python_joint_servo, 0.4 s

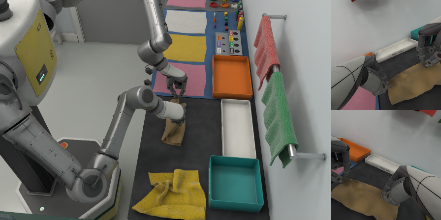R joints 36 26 -58 115 8 -84 82, 595 -10 73, 8 24 -97, 100 -7 7, 0, tips 18 44 133, 18 59 134, 7 49 68, -11 47 61. L joints 73 57 -89 113 -147 53 -79, 591 126 66, 7 -24 -97, -100 -2 -6, 0, tips 18 -45 133, 18 -58 135, 7 -49 68, -11 -47 60. Torso joints 701. Base. Camera 608 -766 1036, -5 64 -77, 100 7 0
right.servo_j([0.636, 0.455, -1.012, 2.002, 0.134, -1.474, 1.435])
right.gripper.move(0.000)
right.move_thumb(0.018, 0.044, 0.133)
right.move_index(0.018, 0.059, 0.134)
right.move_middle(0.007, 0.049, 0.068)
right.move_ring(-0.011, 0.047, 0.061)
left.servo_j([1.269, 0.987, -1.551, 1.970, -2.565, 0.932, -1.372])
left.gripper.move(0.000)
left.move_thumb(0.018, -0.045, 0.133)
left.move_index(0.018, -0.058, 0.135)
left.move_middle(0.007, -0.049, 0.068)
left.move_ring(-0.011, -0.047, 0.060)
torso.move(0.701)
base.move(0.000, 0.000, 0.000)

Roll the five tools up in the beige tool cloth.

right.servo_j([0.636, 0.456, -1.007, 1.955, 0.137, -1.428, 1.426])
right.move_thumb(0.018, 0.050, 0.131)
right.move_index(0.019, 0.053, 0.132)
right.move_ring(-0.011, 0.047, 0.060)
left.servo_j([1.264, 0.969, -1.553, 1.933, -2.568, 0.914, -1.380])
left.move_thumb(0.019, -0.060, 0.127)
left.move_index(0.021, -0.041, 0.127)
left.move_ring(-0.011, -0.046, 0.061)
